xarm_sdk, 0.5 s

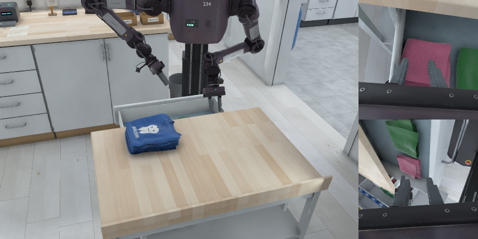R 134 -161 859, 32 60 -73, -79 -26 -56, 30. L 227 109 754, 54 14 -83, 31 -95 5, 37. Base. Camera 1731 -52 1713, -82 -2 -56, -3 100 2
right.set_servo_cartesian([134.0, -160.9, 858.7, -142.7, 22.8, -55.4])
right.set_gripper_position(229)
left.set_servo_cartesian([226.6, 109.4, 754.0, 176.7, -33.7, 20.0])
left.set_gripper_position(286)
base.move(0.0, 0.0, 0.0)

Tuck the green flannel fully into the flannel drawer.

left.set_servo_cartesian([223.6, 104.7, 802.3, 169.6, -31.2, 23.3])
